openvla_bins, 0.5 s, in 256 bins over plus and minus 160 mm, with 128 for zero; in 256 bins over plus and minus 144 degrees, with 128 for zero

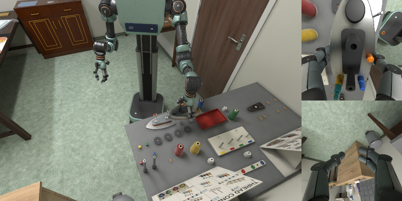R -372 -155 1127, -15 88 45, 88 33 -35, 32, tips 0 -25 145, 12 24 147, -12 24 147. L 221 61 967, 1 65 76, -34 -71 61, 97, tips 0 57 146, 12 -55 147, -12 -57 147. Base. Camera 942, 0 -65 -76

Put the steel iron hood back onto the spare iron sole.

128 128 128 128 128 128 65 128 128 128 128 128 128 128 128 128 65 151 103 128 128 128 166 128 128 128 128 128 128 128 128 128 128 128 128
